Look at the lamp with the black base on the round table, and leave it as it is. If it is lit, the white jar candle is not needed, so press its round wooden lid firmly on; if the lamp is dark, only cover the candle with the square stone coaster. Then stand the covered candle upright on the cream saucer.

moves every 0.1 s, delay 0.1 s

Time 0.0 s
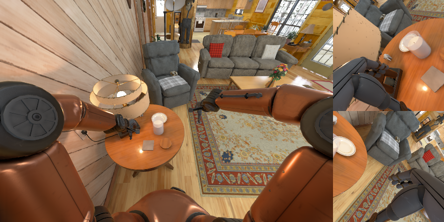C543 R542615363499600500502500600081t513490603i518589604m503590605r489590602e567533274 L449633348500600499498499400081t513510603i518411604m503411605r489410602e444529274

hold
R500501500 L500502500
R500506500e500507500 L500506500e500507500
R500514500e500514500 L500513500e500514499
R500520499e500520500 L500519500e500520500
R500524499e500521501 L500524500e499522503
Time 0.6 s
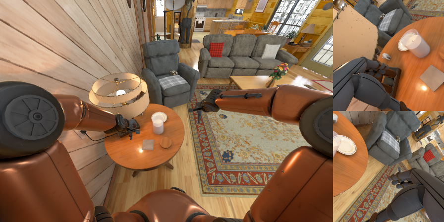C543 R542615363500600500502500600081t513490603i518589604m503590605r489590602e566533275 L449634348500600499498499400081t513510603i518411604m503411605r489410602e444529275

R500525500e499522502 L500526500e499523504
R500522500e499521501 L500523500e499522502
R500520500e500521500 L500520499e500521500
R500520500e500521500 L500519499e500520499
R500520500e500521500 L500520500e500521500
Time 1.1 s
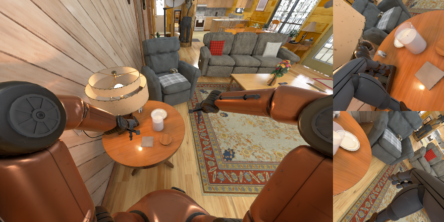C543 R542616363499600500502500600081t513490603i518589604m503590605r489590602e566532275 L449635348500600499498499400081t513510603i518411604m503411605r489410602e443528276

R500520500e500521500 L500520500e500521500
R500521500e500521500 L500521500e500521500
R500521499e500521500 L500521499e500521500
R500520499e500521500 L500520500e500521500
R500519500e500521500 L500520500e500521500
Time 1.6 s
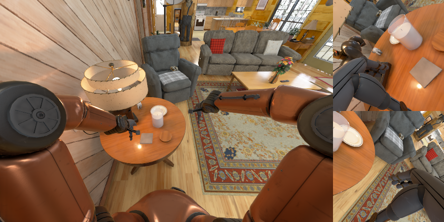C543 R542616363500600500502500600081t513490603i518589604m503590605r489590602e566533275 L449635348500600499498499400081t513510603i518411604m503411605r489410602e443529276

R500519500e500521499 L500519500e500520499
R500515500e501520498 L500515500e501519496
R500509500e501514497 L500508500e502513495
hold
hold
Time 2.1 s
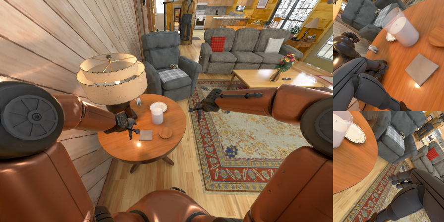C543 R542614363499600500502500600081t513490603i518589604m503590605r489590602e567533274 L449633348500600499498499400081t513510603i518411604m503411605r489410602e444528274

hold
hold
R500500499
L503501501
L508504503
L517507507500501500500
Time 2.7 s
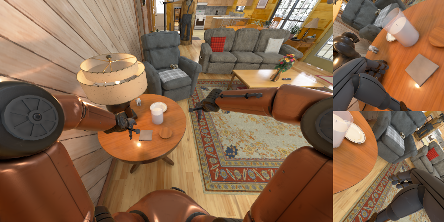C543 R542614363500600500502500600081t513490603i518589604m503590605r489590602e567533274 L450633349500600499498499400081t513510603i518411604m503411605r489410602e445529275

L527511512500502500500
L535514516500503500500
L540515518500503500500
L542516519501503500500
L543516519501502500500
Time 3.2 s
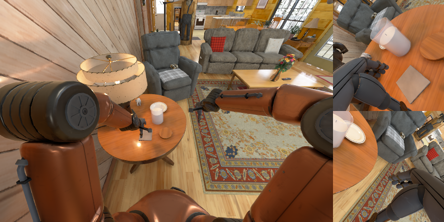C543 R542614363500600500502500600081t513490603i518589604m503590605r489590602e567533274 L464639355500600499494499400081t513510603i518411604m503411605r489410602e455533284

L543517519500502499500
L543517519500503499500
L540518518501503500500
L536521515501503500500
L528525512
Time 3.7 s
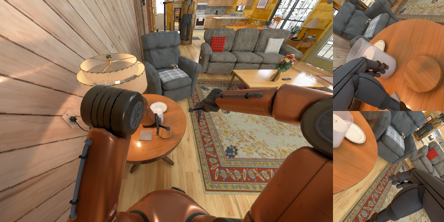C543 R542614363500600500502500600081t513490603i518589604m503590605r489590602e567533274 L488650366500600500489500401081t513510603i518411604m503411605r489410602e476545296

L518529508500501500500
L510528505500501500500
L504523502
L500515500501501500500
hold
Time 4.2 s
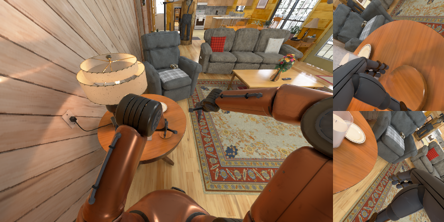C543 R542614363499600500502500600081t513490603i518589604m503590605r489590602e567533274 L495663370500600500487500401081t513510603i518411604m503411605r489410602e480555303

hold
L500499500
hold
Lt500501500i500499500
Lt500505498i500494497m500497498r500499499
Lt498512494i500490495m500489495r500493497
Lt499517489i500483489m500486491r500488493
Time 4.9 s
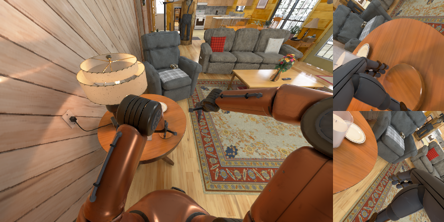C543 R542614363499600500502500600081t513490603i518589604m503590605r489590602e567533274 L495664370500600500486500401081t513513602i518410604m503409604r489409602e480555304

Lt500516488i500483488m500486490r500486491
Lr500486489
Li500493492m500492493
Lt501502498r500494495
hold
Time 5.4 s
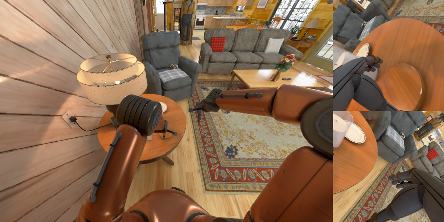C543 R542614363499600500502500600081t513490603i518589604m503590605r489590602e567533274 L495664370500600500486500401081t512531590i518392591m503392592r489391589e480555304

L500501500t500496504i500504504m500504504r500505504
L499503501500500499500i500504504m500504504r500505504
L499505501i500504504m500504504r500505504
L499505501t500497502i500503502m500503502
L499505501t500499501m500501500
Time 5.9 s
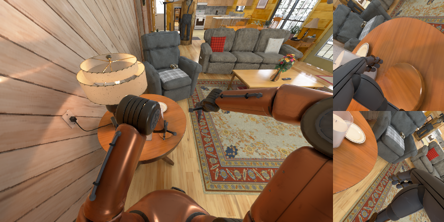C543 R542615363499600500502500600081t513490603i518589604m503590605r489590602e567533274 L495666370500600500486500401081t513527593i518394594m503394595r489394592e479556305

L499505501t500496502i500505503m500503501
L499505500t500499500i500501501m500501501
L500505500t500496502i500503502m500502501
L500506500t500489506i500506503m500504502
L500506500t500501500i500499499m500499500
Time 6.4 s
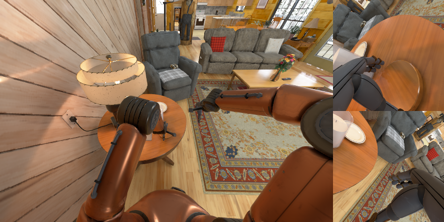C543 R542614363499600500502500600081t513490603i518589604m503590605r489590602e567533274 L495669370500600500486500401081t513523595i518398596m503397596r489395593e479558307

L500505500
L500505500
L500506499
L500506499
L500505500
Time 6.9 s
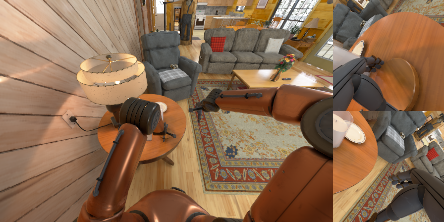C543 R542615363499600500502500600081t513490603i518589604m503590605r489590602e567533274 L495672370500600500486501401081t513525595i518397595m503396596r489395593e479560308

L500499500
hold
hold
hold
hold
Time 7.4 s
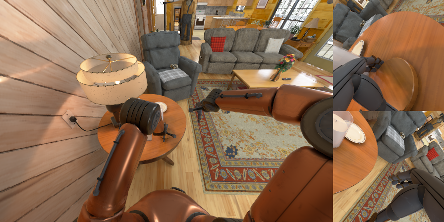C543 R542615363499600500502500600081t513490603i518589604m503590605r489590602e567533274 L495672370500600500486500401081t513525595i518397595m503395596r489395593e479560308

hold
Lt500496502i500504503m500505503r500505504
Lt500495503
Li500504503m500505504r500505504
L500502499i500505503m500506503r500506503
L500502499i500505503m500506504r500506503
L500501499t500497502i500505503m500507504r500506503
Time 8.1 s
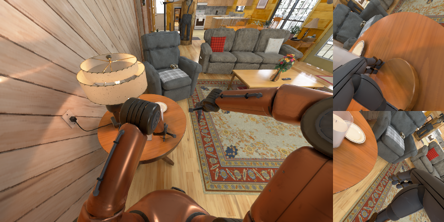C543 R542614363499600500502500600081t513490603i518589604m503590605r489590602e567533274 L495672371500600501486501401081t512522597i517402599m503398598r489403598e479560308

Lt500501499i500505503r500504503
Li500505503m500508504r500504502
Li500505503m500509504r500504502
L499502498i500506503r500505501
Lm500510504
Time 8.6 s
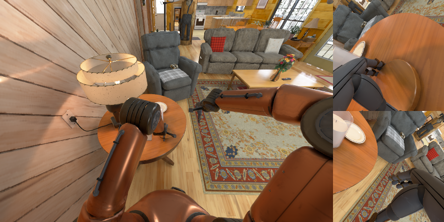C543 R542614363499600500502500600081t513490603i518589604m503590605r489590602e567533274 L495671371501600502486502401081t512523596i517406602m503400601r490409601e479560308

Li500502501r500505501
L499503497m500509503r500506500
L499502497m500510503r500506500
Lr500505500
Lm500510502r500506500
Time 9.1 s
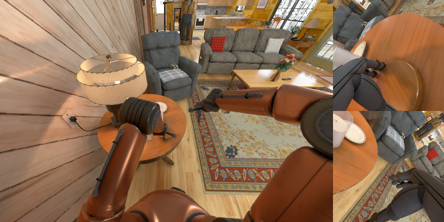C543 R542614363499600500502500600081t513490603i518589604m503590605r489590602e567533274 L495670371501600502486502401081t512523596i517408603m503403603r490417602e479559308

Lt500498501i500504502m500505501r500497500
L500502498t500495503i500506502m500506501
Lt500493503i500507502m500506501
Lt500495503i500505502
L499502499i500505502
Li500507502m501506501r500501500
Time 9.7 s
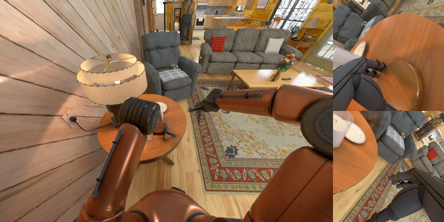C543 R542614363499600500502500600081t513490603i518589604m503590605r489590602e567533274 L495670371501600502486502401081t513520598i518409604m503407603r490415602e479559307

Lt500497501i500509503m500506502
L500499500500500500500m500505502
L500496499499500500500t500495502
L500493499
L499485500499499500500
L499476501500497500500
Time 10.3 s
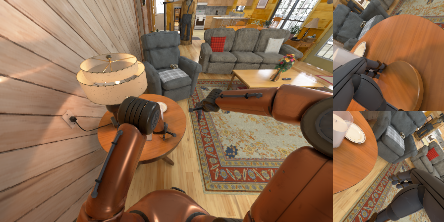C543 R542615363499600500502500600081t513490603i518589604m503590605r489590602e567533274 L495667370501600500487501401081t513520598i518410604m503412605r490416602e479557306

L499466502500495500500
L499458503500493500500
L499454504499491500500
L499453504500491500500
L498453505500491501500
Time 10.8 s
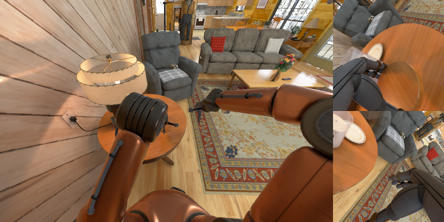C543 R542615363499600500502500600081t513490603i518589604m503590605r489590602e566533274 L494645372501600500500500400081t513520598i518411604m503412605r490416602e486546292

L496454507500490501500i499509503
L494457513500489500500
L491462520500488500500
L485473529500486501500
L482483537500486501500
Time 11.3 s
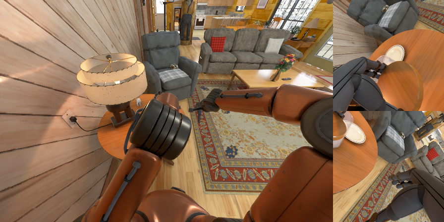C543 R542614363500600500502500600081t513490603i518589604m503590605r489590602e567533274 L490624381500600500522500402081t513521598i518411604m503412605r490416602e496548286

L479494541500487500500
L479501540500488500500
L480507537500489500500
L484510531501491500500
L490514519501494500500
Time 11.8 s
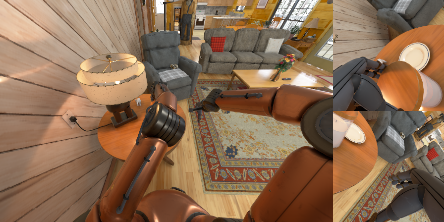C543 R542615363499600500502500600081t513490603i518589604m503590605r489590602e566533274 L480625401500600500542500409081t513521598i518411604m503412605r490416602e494564302

L496514508
L500508502t501494503
L500502500
hold
hold
hold
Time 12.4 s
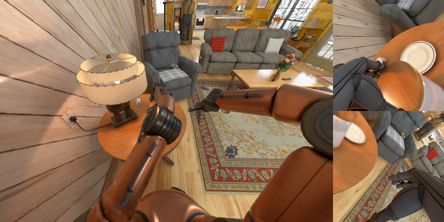C543 R542615363499600500502500600081t513490603i518589604m503590605r489590602e567533274 L479629403500600500544501410081t513521598i518411604m503412605r490416602e494567305

hold
L500501499t500493503i499510503m500501500
L500503499
L500505499
L500506499
L500505499
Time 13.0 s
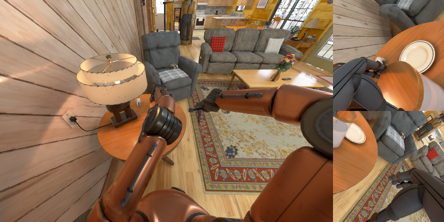C543 R542615363499600500502500600081t513490603i518589604m503590605r489590602e567533274 L479631403500600500544501410081t513521598i517411604m503413605r490416602e494568305

L500505499
L500506499
L500507499t500496502i500508503m500499500
L500509499t500498500i500507502m500498499
L500511499
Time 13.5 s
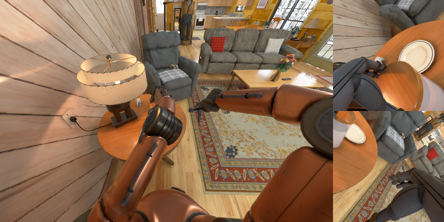C543 R542614363499600500502500600081t513490603i518589604m503590605r489590602e567533274 L479632403500600501544501410081t513521597i517410604m503412605r490416602e494568305

L500513498
L500515498
L500516498t500495503i501505502
L500501501500500500500
hold
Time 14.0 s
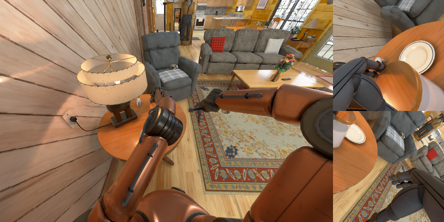C543 R542614363499600500502500600081t513490603i518589604m503590605r489590602e567533275 L479633404499600503544503410081t513521597i517410604m503411604r490416602e495568305

hold
Li500505502
hold
hold
L500500500
hold
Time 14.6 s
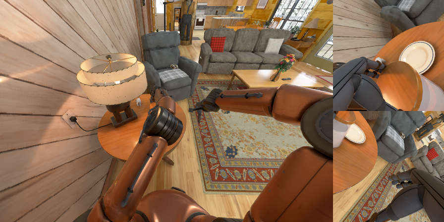C543 R542614363499600500502500600081t513490603i518589604m503590605r489590602e567533274 L479632404500600503544503410081t512521597i518410604m503411604r490416602e495568305

hold
hold
hold
L500500500t502496502i499506502
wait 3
Lt501498501i500504501
Lt500499500i500501500
Lt500502499i500498499m500498500r500498500
Lt500503498i500494497m500496499r500496500
Lt501507495i500490494m500489495r500489497
Lt501508493i500481486m500483489r500477488
Li500482486m500486490r500480488
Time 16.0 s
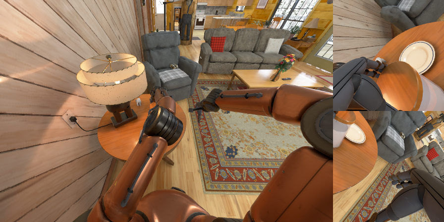C543 R542614363499600500502500600081t513490603i518589604m503590605r489590602e567533274 L479632403499600503544503410081t513526594i517405602m503404602r490409601e495568305

Li500489490m500490492
Lt499500500i500497496r500495495
Li500501500r500498498
L500497500
L499492500501500499500
